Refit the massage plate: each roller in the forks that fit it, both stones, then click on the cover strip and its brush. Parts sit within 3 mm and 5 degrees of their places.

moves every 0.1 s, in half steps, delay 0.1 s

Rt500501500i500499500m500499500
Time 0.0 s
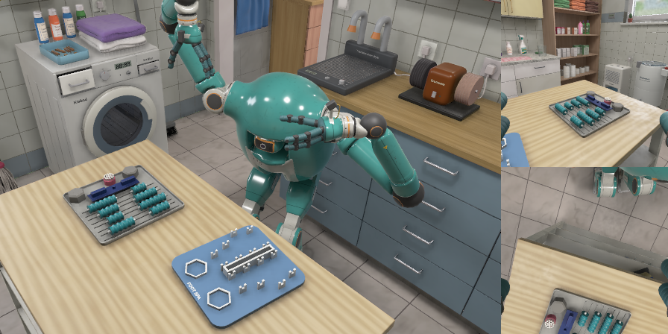C535 R454637587501600499589499455126t500425646i512574647m488574647e434616649 L528648508400508499499503600126t500575645i512426647m488426647e628706515

R500498500t500509500i500491500m500491500
R500496500t500512500i500488500m500488500
R500496500t500511500i500489500m500489500
Rt500508499i500490499m500490499
Rt500507500i500489500m500489500
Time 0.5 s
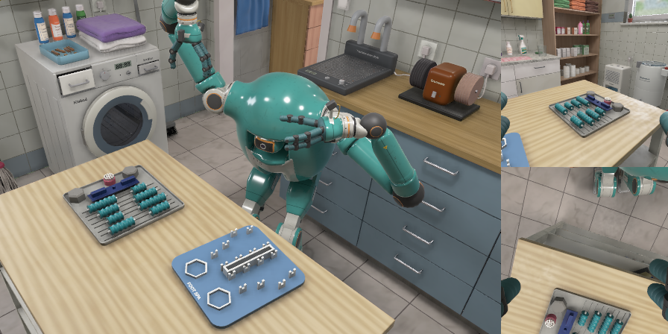C535 R454637587501600499589499455109t500436646i512562647m488562647e435616649 L528648508400508499499503600126t500575645i512426647m488426647e628706515

Rt500506500i500489500m500489500
Rt500506500i500488500m500488500
R500498500t500507500i500489500m500489500 L500498500
R502490501t500508500i500489500m500489500e498494499 L500492500e505488502
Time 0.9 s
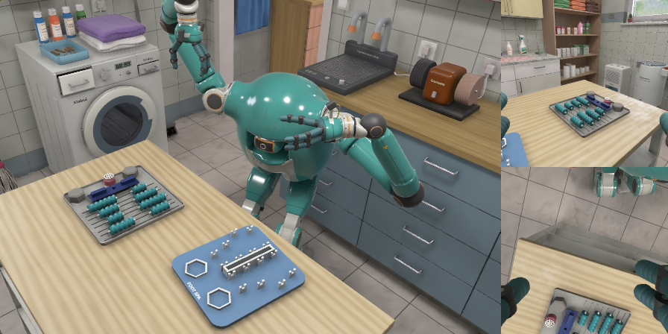C535 R454637587501600499589499455089t500444646i512550647m488550647e435616649 L528648508400508499499503600126t500575645i512426647m488426647e628706515

R501480503t500508500i500488500m500488500e499482502 L501480503e508474506
R501470503t500508500i500488500m500488500e501470503 L501468503e508462506
R501458503t500509500i500488500m500488500e505462502 L501456503e508452506
R500448500499500502500t500509500i500488500m500488500e514454504 L500448500497500501500e507444503
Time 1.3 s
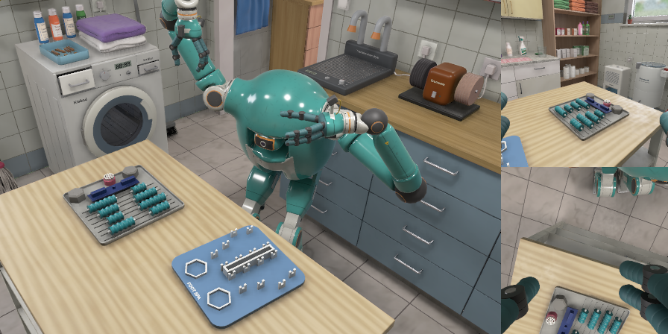C535 R455632587501600499589499455066t500453646i512536647m488536647e435612649 L528644509400508499499503600126t500575645i512426647m488426647e629700516

R500448500t500510500i500489500m500489500e513452506 L500448500e506444505
R501450503t500512500i500494500m500494500e506454505 L502450501e505446504
R501452503500500500500t500512500i500496500m500496500e505456504 L502450501e505448504
R500452500t500513500e505454504 L500452500e504450506
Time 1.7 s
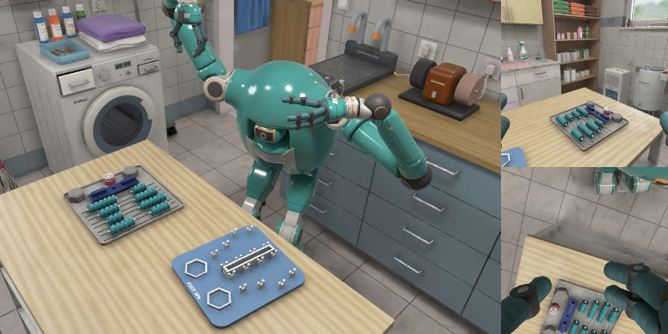C535 R455621588500600498589499455042t500464646i512524647m488524647e437602650 L528632509400507499499505600126t500575645i512426647m488426647e631688517

R500454500500500500500t500506498i500493498m500493498e504454502 L499456502e504452506
R502456501t500513495i500488496m500488496e503456503 L499456502e501454507
R501456503t500502500i500501500m500501500e501456503 L502456501e501456507
R501454503i500504501m500504501e504452506 L502452501e503452508
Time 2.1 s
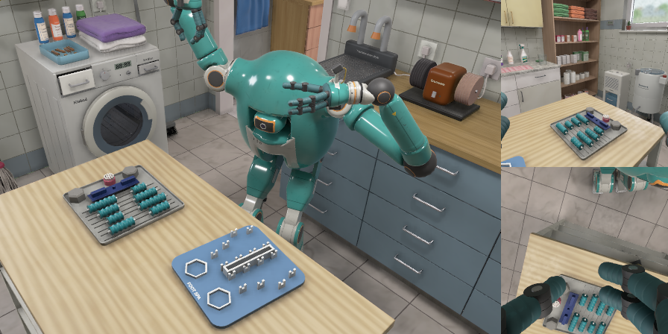C535 R455610588500600498589499455019t500479643i512516645m488516645e438589651 L528621509400507499499505600126t500575645i512426647m488426647e631675518

R502456501e507450508 L500456500e504452511
R502456501e507452508 L499458502e503454512
R500458500e505452509 L502458501e501458512
R500458500e505450509 L500456500e501454513
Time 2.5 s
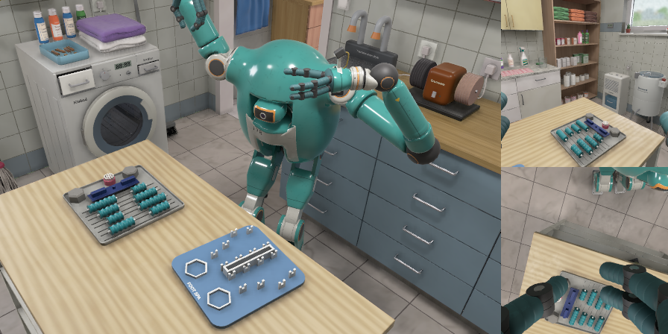C535 R455599589500600498589499455027t500477646i512521646m488521646e440578652 L529611510400507499499505600126t500575645i512426647m488426647e632664521

R499460497e506452507 L498462499e502456516
R497468497e504456506 L499470497e503462519
R496480494e502460505 L498484495e501474522
R495494491501500498500e498478499 L497498492503500499500e500486515
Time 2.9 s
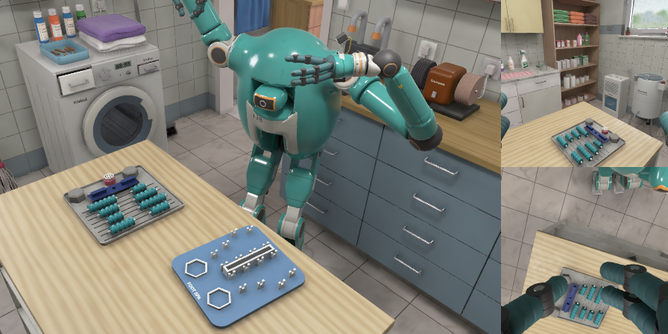C535 R455592588500600498589499455027t500477646i512521646m488521646e441570653 L529603510400507499499505600126t500575645i512426647m488426647e632658523

R497504492503500499500e496494494 L496506494e500498504
L498508495e499502497
Le499496497
hold
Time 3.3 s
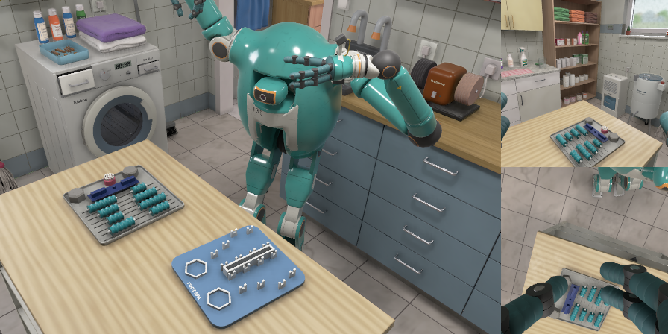C535 R454592586501600500589499455027t500477646i512521646m488521646e440568652 L528604508400508499500503600126t500575645i512426647m488426647e632657525

hold
B501501500
B503504500
B506508499
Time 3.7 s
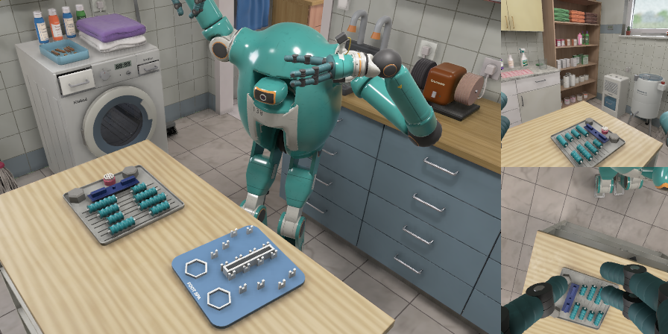C535 R454592587500600499589499455027t500477646i512521646m488521646e441567652 L528604508400508499500503600126t500575645i512426647m488426647e632656525

B509513499
B512517498
B515521498
B518525498
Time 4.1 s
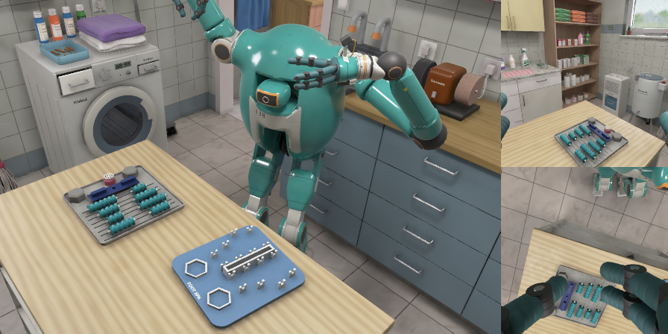C535 R457592582500600499589499455027t500477646i512521646m488521646e444567647 L530604503400508500500503600126t500575645i512426647m488426647e634656519

B520528498
B522530497
B524532497
B525534497
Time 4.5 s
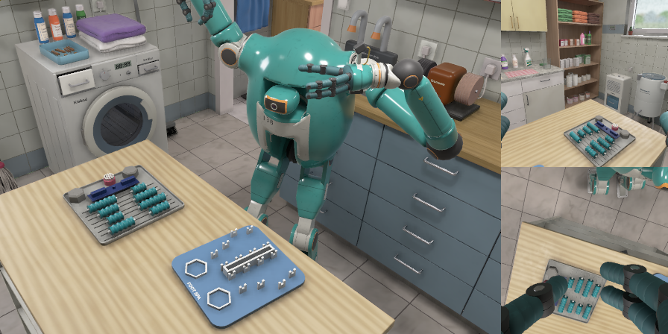C535 R464592569500600499589499454027t500477646i512521646m488521646e450567635 L536604490400508500501503600126t500575645i512426647m488426647e640656505

B526536497
B527538497
B528538497
B528538497
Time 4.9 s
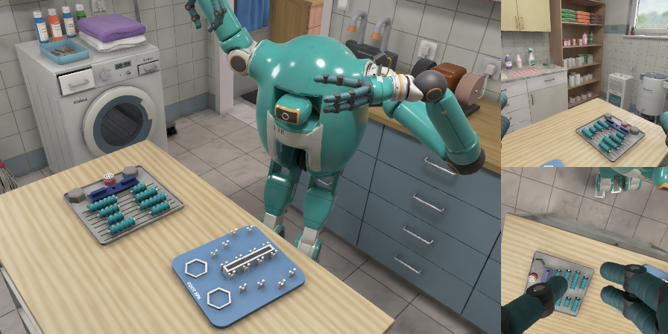C535 R472592553500600499588499453027t500477646i512521646m488521646e459567619 L544604472400508501501503600126t500575645i512426647m488426647e648656487

B527536497
B526535497
B525534497
B523532497
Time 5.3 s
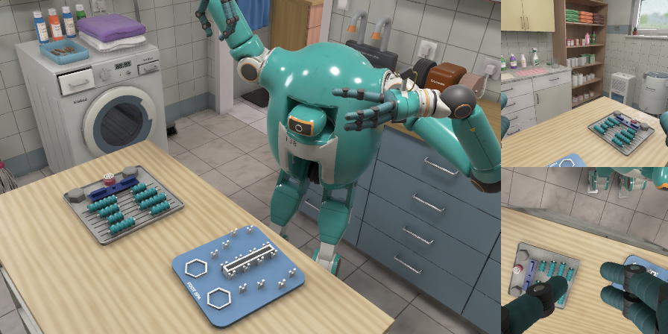C535 R480592535500600499588499452027t500477646i512521646m488521646e468567601 L551604454400508502502503600126t500575645i512426647m488426647e655656468

B521530497
B519526497
B517523498
B514520499
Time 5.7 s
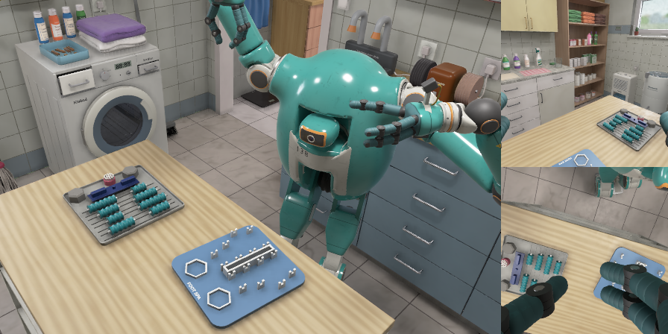C535 R487592521500600499587500451027t500477646i512521646m488521646e475567588 L557604440400508503503503600126t500575645i512426647m488426647e661656453

B511516499
B508511499
L498498504 B505506499
B502502500
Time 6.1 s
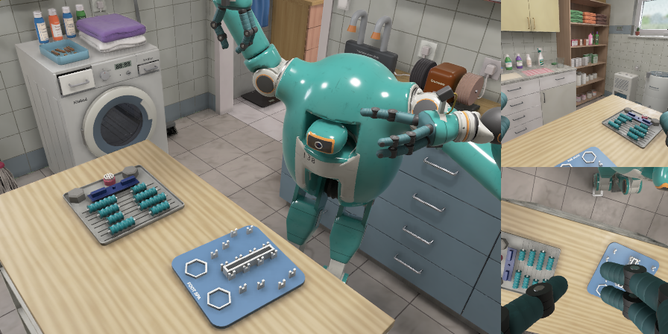C535 R491592513500600499587500451027t500477646i512521646m488521646e479567580 L561604432400508503504503600126t500575645i512426647m488426647e665656445

hold
hold
hold
hold
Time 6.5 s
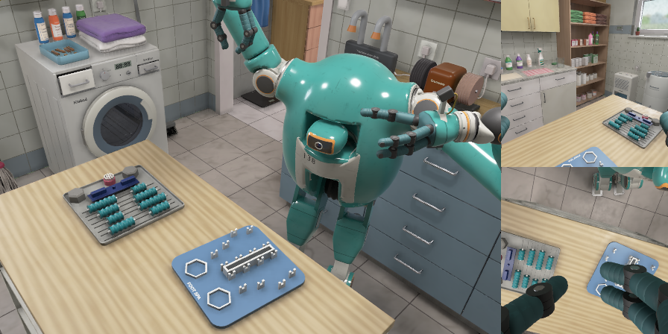C535 R490592513500600499587499451027t500477646i512521646m488521646e479567579 L561603432400508503504503600126t500575645i512426647m488426647e665656444

hold
hold
hold
hold
R495500502500502500500
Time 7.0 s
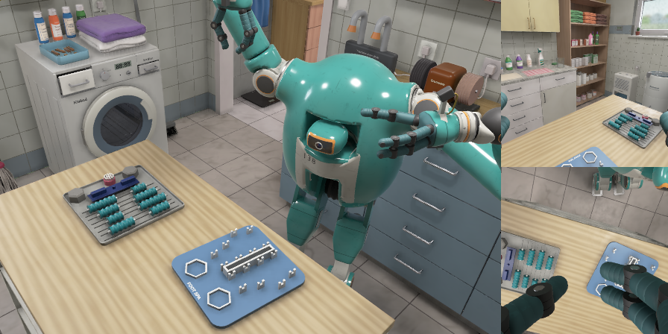C535 R491592513500600499587499451027t500477646i512521646m488521646e479567579 L561603431400508503504503600126t500575645i512426647m488426647e665656444

R485500504497506501500
R473502507496510500500
R462502511493512501500e492508523
R452502513493514501500e491510529
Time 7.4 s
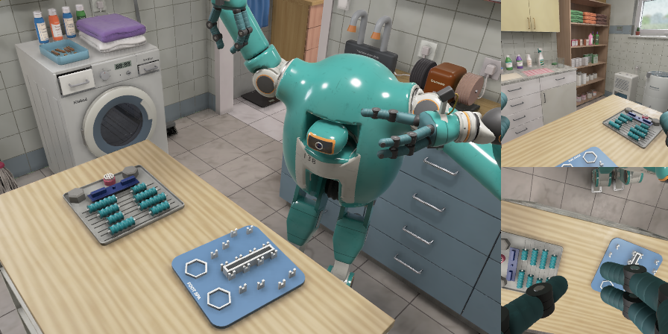C535 R486592514500600497584498447027t500477646i512521646m488521646e478568581 L561603431400508503504503600126t500575645i512426647m488426647e665656444

R444506516493518501500e486514531
R435510521491522500500e480520535
R426516523491524500500e476526538
R420522527492524499500e474530539
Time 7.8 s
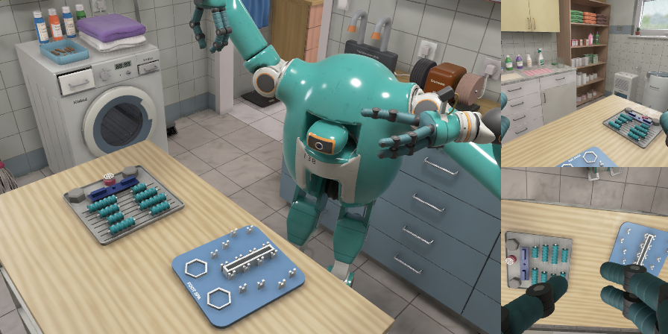C535 R473594518499600491576495435027t500477646i512521646m488521646e475572588 L561604431400508503504503600126t500575645i512426647m488426647e665656444

R417528528492524499500e471534540
R414538529493526497500e469540539
R415548527494526495500e466546535
R417560524494524495500e463552529
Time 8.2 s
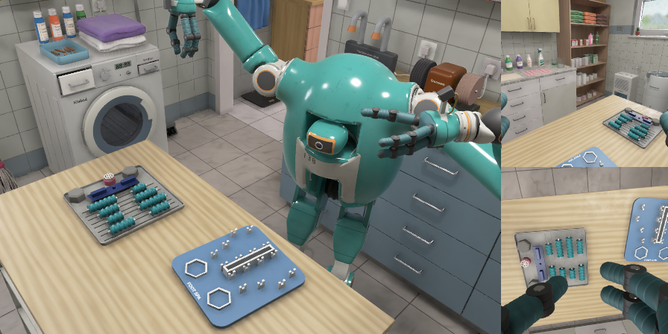C535 R455601525499599485562489422027t500477646i512521646m488521646e469579596 L561603431400508503504503600126t500575645i512426647m488426647e665656444

R421568519496520494500e463552523
R426578513499518493500e460556515
R434586505501516494500e460558506
R443592494503512493500e460558497
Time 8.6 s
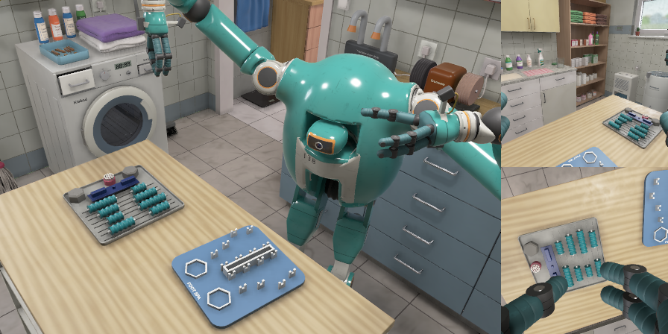C535 R438617529502598483549484414027t500477646i512521646m488521646e460591602 L561603431400507503504504600126t500575645i512426647m488426647e665656444

R455596484505508494500e460556486
R466596478506504496500e464552482
R476600470508500497500e464556473
R487594461510498498500e466550465
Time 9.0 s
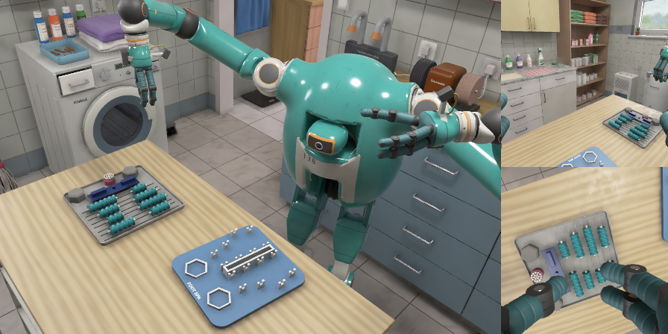C535 R429641524506599487544486411027t500477646i512521646m488521646e450607598 L561604431400508503504503600126t500575645i512426647m488426647e665656444

R496590456509496500500e470544460
R504580451510492502500e474536455
R511582452512490503500e476538452
R514564454508490506500e484526453
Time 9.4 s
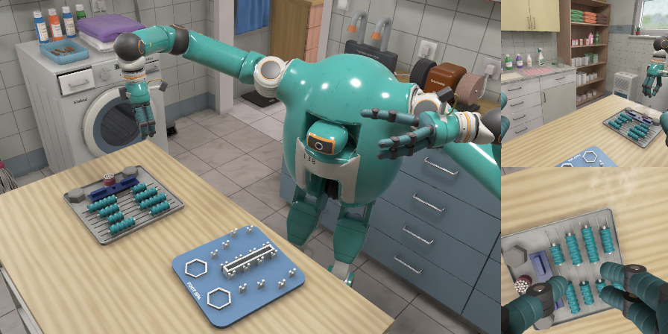C535 R429657516506600494548492413027t500477646i512521646m488521646e445614591 L561604431400508503504503600126t500575645i512426647m488426647e665656444

R518562455508488506500e486520454
R519552458508488506500e489512456
R517542462506488507500e492510459
R517538466506488507500e493512462
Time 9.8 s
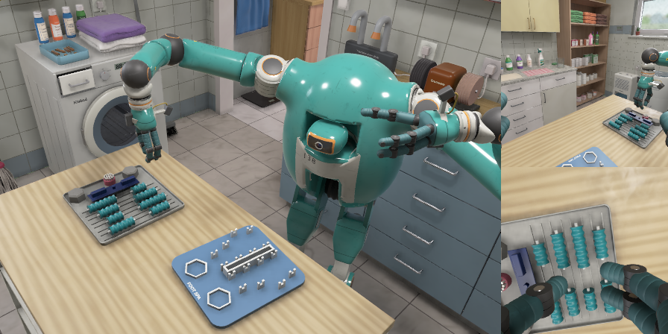C535 R432670506502600501556500417027t500477646i512521646m488521646e441619581 L561604431400508503504503600126t500575645i512426647m488426647e665656444

R515528472504490506500e496506470
R515526476504492506500e497504472
R511516481504494506500e498502479
R508512488503494503500e499500482
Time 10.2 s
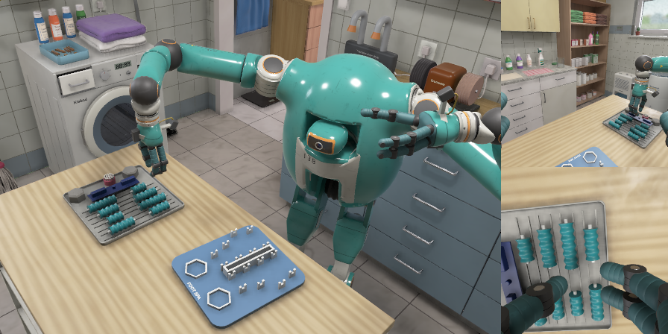C535 R436676500497600505561505421027t500477646i512521646m488521646e440620573 L561603431400508503504503600126t500575645i512426647m488426647e665656444

R505506494
R503502497
hold
hold
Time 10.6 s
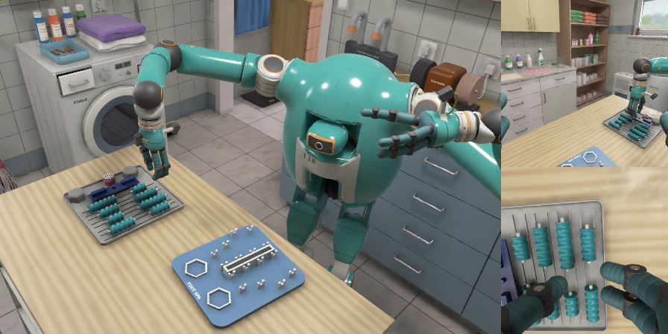C535 R436677499496600505563507423027t500477646i512521646m488521646e440621571 L561603431400508503504503600126t500575645i512426647m488426647e665656444

hold
R500512500
R500526500
R500544500499498502500
R499556502
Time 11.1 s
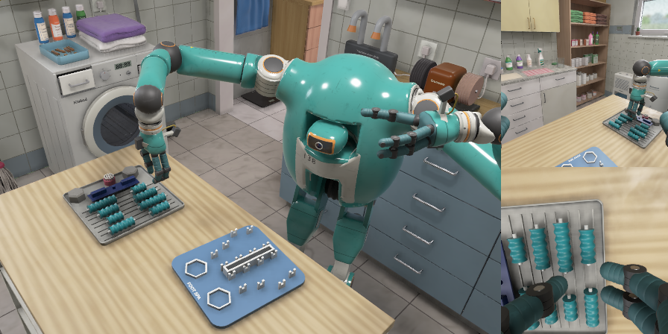C535 R436683499496600505563507423027t500477646i512521646m488521646e440622571 L561603431400508503504503600126t500575645i512426647m488426647e665656444

R501566503
R501572503500498500500
R502566501
R500556500
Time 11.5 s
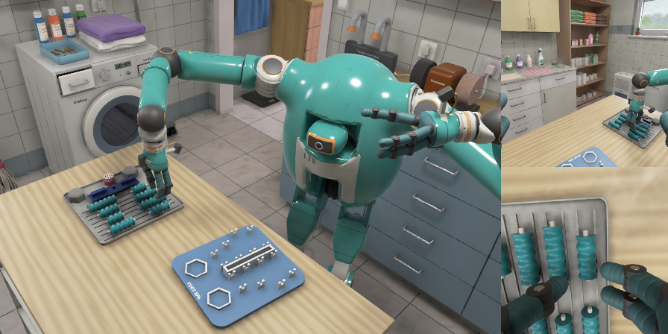C535 R437696500495600505564507424027t500477646i512521646m488521646e439626571 L561603431400508503504503600126t500575645i512426647m488426647e665656444

R500540500
R502528501
R502514501
hold
